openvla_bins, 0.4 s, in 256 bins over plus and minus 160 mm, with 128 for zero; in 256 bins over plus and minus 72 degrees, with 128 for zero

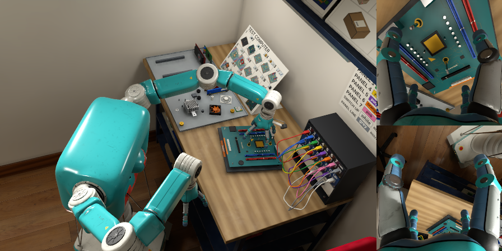R -12 269 1227, -6 68 73, -3 -73 68, 126, tips 0 -73 123, 72 0 123, 0 72 123, -72 0 123. L 327 42 1645, -10 68 73, 30 72 -63, 126, tips 0 71 123, 75 0 122, 0 -71 123, -75 0 122. Base. Camera 1326, 5 -68 -73

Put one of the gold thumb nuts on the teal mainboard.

128 128 128 128 128 128 255 128 128 128 128 128 128 128 128 128 128 128 128 128 121 121 128 127 127 252 128 124 128 125 128 128 128 132 128 131 128 128 128 128 128
